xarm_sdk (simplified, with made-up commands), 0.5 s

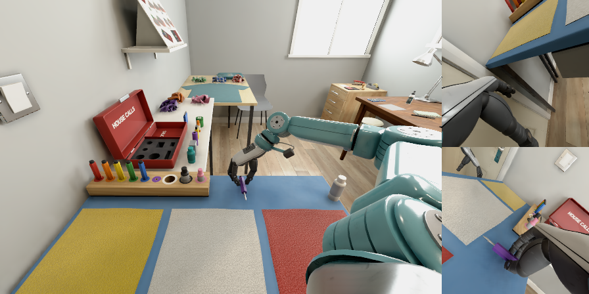R 400 -470 887, -3 9 -100, 72 70 4, 14, tips 15 31 125, 21 60 125, 4 60 126. L 332 106 794, -3 0 -100, -100 0 3, 96, tips 15 12 123, 21 -106 124, 4 -106 125. Base. Head -50 32. Camera 155 -69 1313, 55 -65 -53, -77 -64 0
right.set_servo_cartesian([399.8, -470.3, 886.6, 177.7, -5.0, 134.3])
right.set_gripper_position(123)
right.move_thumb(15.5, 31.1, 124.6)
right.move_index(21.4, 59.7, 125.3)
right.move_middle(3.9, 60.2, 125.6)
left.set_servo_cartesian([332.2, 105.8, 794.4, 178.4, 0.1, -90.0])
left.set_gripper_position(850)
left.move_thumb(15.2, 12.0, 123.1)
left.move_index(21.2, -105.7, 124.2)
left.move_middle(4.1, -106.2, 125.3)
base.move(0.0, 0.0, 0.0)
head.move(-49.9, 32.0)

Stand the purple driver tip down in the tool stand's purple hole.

right.set_servo_cartesian([407.2, -471.6, 921.1, 177.8, -4.5, 134.4])
right.set_gripper_position(3)
right.move_thumb(16.6, 45.8, 120.3)
right.move_index(20.6, 51.2, 122.4)
right.move_middle(4.1, 55.2, 123.6)
left.set_servo_cartesian([332.1, 105.8, 794.3, 178.4, 0.1, -90.0])
base.move(0.1, 0.0, 0.0)
head.move(-49.8, 32.1)
